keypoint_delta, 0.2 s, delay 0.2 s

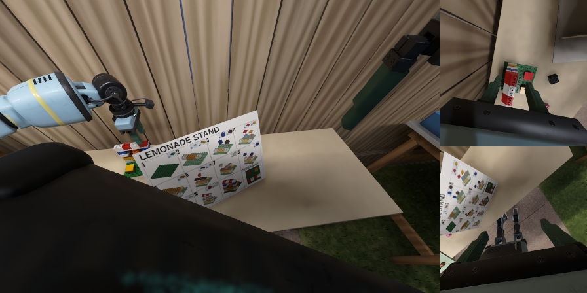R 223 124 122, 0 100 0, 94 0 -34, 110. L -323 443 400, 0 100 1, 16 1 -99, 50. Base. Head 20 52. Camera 1376, 0 79 62, 100 0 0

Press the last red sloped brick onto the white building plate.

R500500500 L521408470484500498519501500 B500500500
